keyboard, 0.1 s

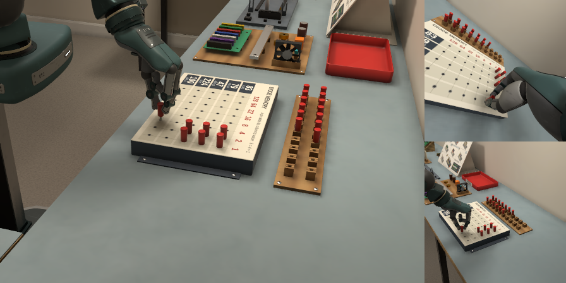R -73 385 773, 0 100 0, 82 0 -58, 0, tips 17 36 124, 16 57 126, 7 45 63. Camera 447, 2 51 86, 100 -4 0

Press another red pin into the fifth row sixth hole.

> thumb 0 1 0 index 0 -1 -1
